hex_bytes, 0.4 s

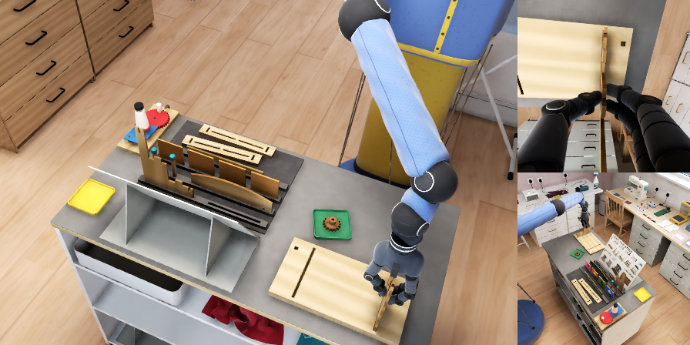R 349 1116 621, 3 100 -9, 91 -7 -40, 0, tips 0 -13 176, 15 10 178, -15 10 178. Base. Camera 2095, 2 74 67, 100 -3 0

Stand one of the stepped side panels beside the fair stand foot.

8437F18427F179B7FEFFF800800800800800800800800800800800800
